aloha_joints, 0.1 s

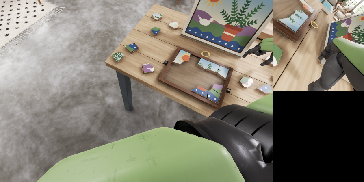R joints -53 97 43 66 64, 333 -672 41, 7 -7 -99, 79 61 2, 46, tips 15 5 125, 15 88 126, 7 43 74, -10 41 66. Torso joints 611. Base. Head -17 64. Camera 109 -19 545, 42 -13 -90, -30 -95 0
[-0.932, 1.694, 0.744, 1.147, 1.111, 0.48, 0.015, 0.005, 0.125, 0.015, 0.088, 0.126, 0.007, 0.043, 0.074, -0.010, 0.041, 0.066, 0.611, 0.000, 0.000, 0.000, -0.302, 1.121]

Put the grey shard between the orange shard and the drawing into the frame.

[-0.906, 1.655, 0.702, 0.959, 1.227, 0.48, 0.014, 0.005, 0.125, 0.015, 0.089, 0.126, 0.007, 0.043, 0.074, -0.010, 0.041, 0.066, 0.611, 0.000, 0.000, 0.000, -0.303, 1.121]
